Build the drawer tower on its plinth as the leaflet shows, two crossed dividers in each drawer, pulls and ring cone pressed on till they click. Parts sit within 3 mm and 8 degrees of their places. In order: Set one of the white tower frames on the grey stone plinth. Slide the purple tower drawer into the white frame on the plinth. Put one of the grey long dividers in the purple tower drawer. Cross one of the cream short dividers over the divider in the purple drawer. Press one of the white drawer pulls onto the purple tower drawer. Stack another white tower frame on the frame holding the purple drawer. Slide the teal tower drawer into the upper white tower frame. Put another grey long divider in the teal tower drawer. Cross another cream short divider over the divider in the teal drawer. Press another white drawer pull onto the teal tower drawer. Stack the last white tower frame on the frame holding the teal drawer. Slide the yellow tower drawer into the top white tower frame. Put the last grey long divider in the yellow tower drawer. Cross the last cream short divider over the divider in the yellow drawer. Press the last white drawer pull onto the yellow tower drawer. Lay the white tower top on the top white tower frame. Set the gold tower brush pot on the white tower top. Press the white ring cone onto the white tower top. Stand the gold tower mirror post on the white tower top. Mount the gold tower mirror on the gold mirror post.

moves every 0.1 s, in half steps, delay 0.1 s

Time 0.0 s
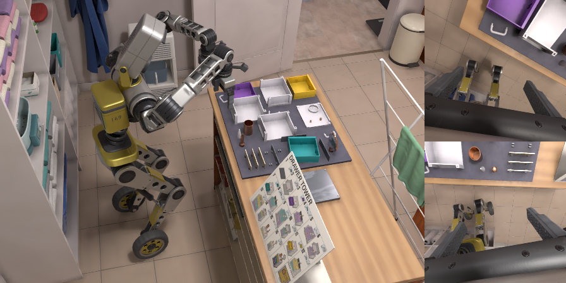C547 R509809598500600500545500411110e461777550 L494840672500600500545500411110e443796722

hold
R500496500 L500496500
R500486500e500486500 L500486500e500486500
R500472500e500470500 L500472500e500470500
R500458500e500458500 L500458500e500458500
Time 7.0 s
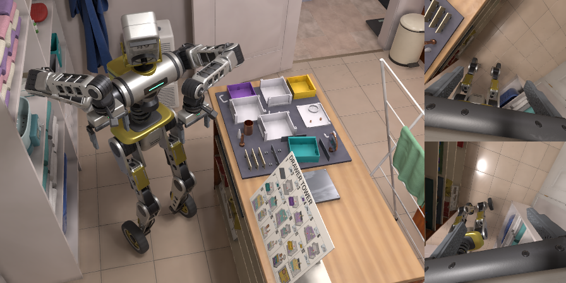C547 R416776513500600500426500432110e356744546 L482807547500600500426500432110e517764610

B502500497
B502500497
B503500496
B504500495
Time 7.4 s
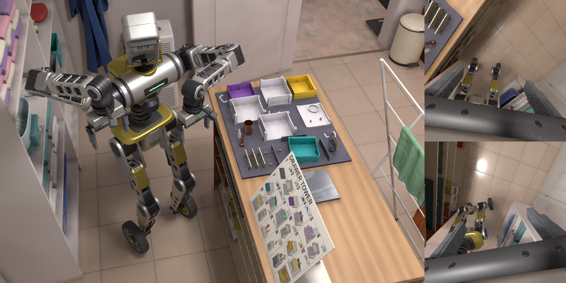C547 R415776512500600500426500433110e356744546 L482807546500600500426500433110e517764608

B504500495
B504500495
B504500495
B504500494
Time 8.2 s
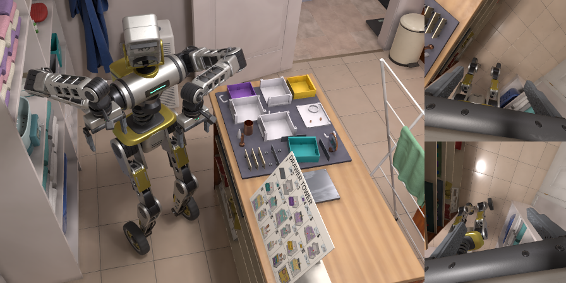C547 R414776510500600500424500436110e356744546 L482807541500600500424500436110e519764603

B505500493
B506500493
B506500493
B505500493
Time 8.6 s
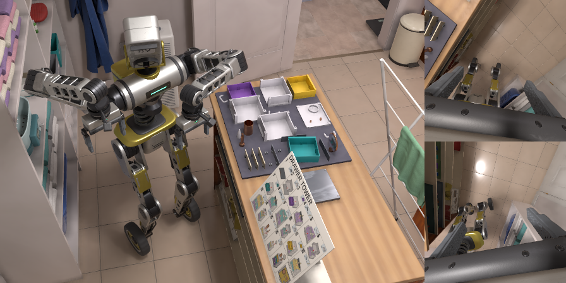C547 R413776508500600500422500437110e355744546 L482807539500600500422500437110e520764599

B505500492
B506500492
B506500492
B505500493
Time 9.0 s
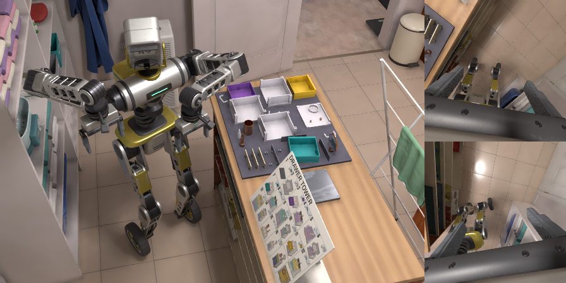C547 R411776507500600500421500439110e355744545 L481807535500600500421500439110e521764595

B505500493
B505500493
B506500493
B506500493
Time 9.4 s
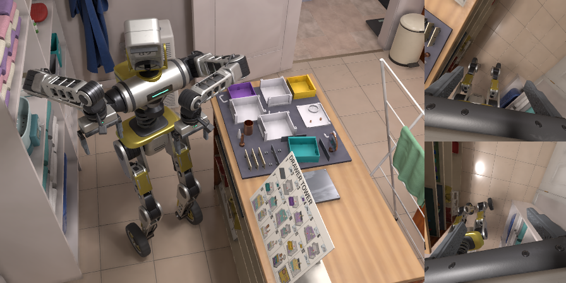C547 R410776505500600500420500441110e355744545 L481807533500600500420500441110e522764591

B505500493
B504499493
B504499494
L500500500 B505500494
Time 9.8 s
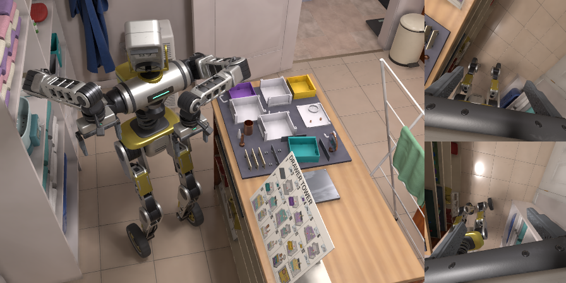C547 R409776504500600500418500442110e355744545 L480807530500600500418500442110e522764587

B504501494
B504500495
B504500495
B503500495
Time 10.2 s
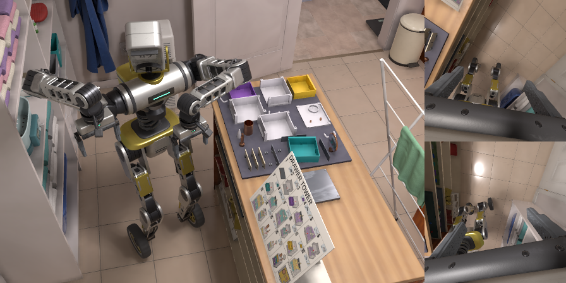C547 R408776503500600500417500444110e354744545 L480807528500600500417500444110e523764585

B503500496
B503500497
B502500497
B502500497
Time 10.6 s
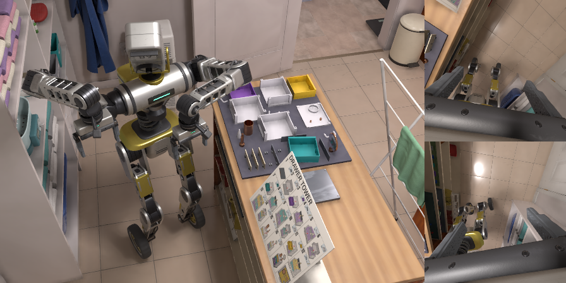C547 R408776502500600500417500445110e354744544 L479807526500600500417500445110e523764582

hold
B501500499
B501500499
hold
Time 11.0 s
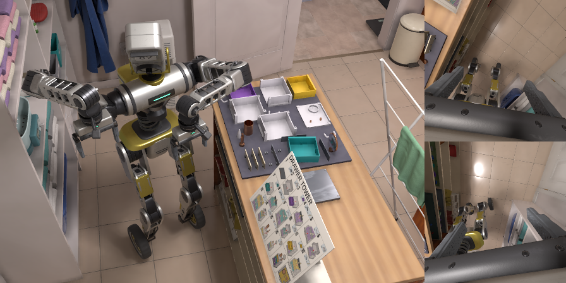C547 R408776502500600500416500445110e354744544 L479807525500600500417500445110e523764581

hold
B501500498
B502500496
B503500495
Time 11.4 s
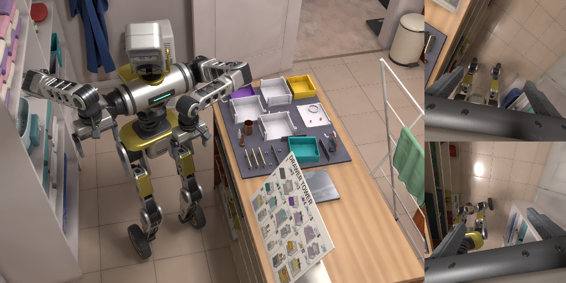C547 R407776502500600500416500445110e354744544 L479807525500600500416500445110e523764581

B505500494
B506500492
B507500490
B508500489
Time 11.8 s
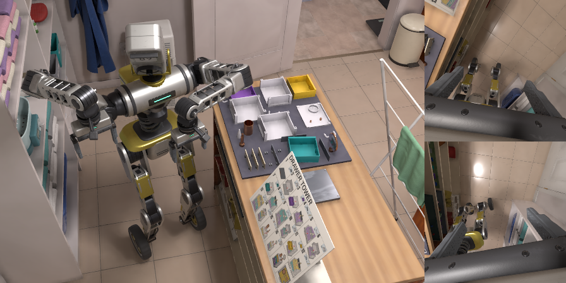C547 R406776500500600500415500447110e354744544 L478807522500600500415500447110e524764577

B509500489
B509500488
B510500486
B510500485
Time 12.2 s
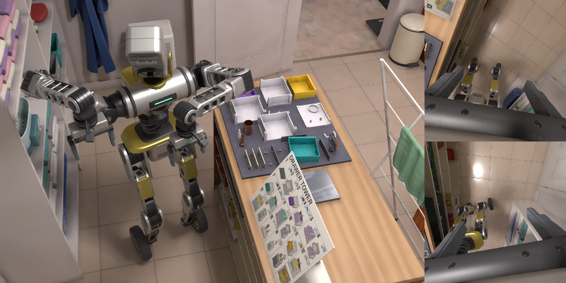C547 R404776498500600500413500450110e353744544 L477807517500600500413500450110e524764571

B511500486
B511499486
B511499485
B510500485
